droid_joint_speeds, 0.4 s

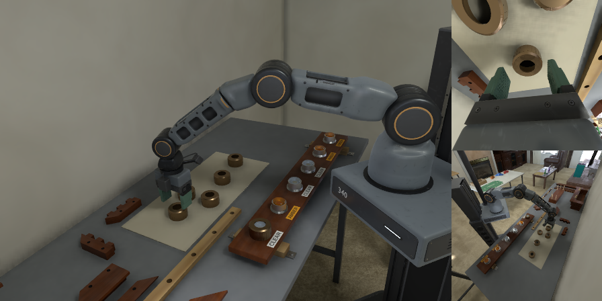R joints 34 70 56 0 53 -69, 557 -335 863, 0 -1 -100, -58 81 0, 70. Torso joints 587. Base. Camera 705 584 1474, -29 -85 -45, -93 36 -6

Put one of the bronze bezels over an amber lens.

[0.01, 0.17, -0.11, 0.03, -0.05, -0.02, 0.26, 0.000, 0.000, 0.000, 0.000]
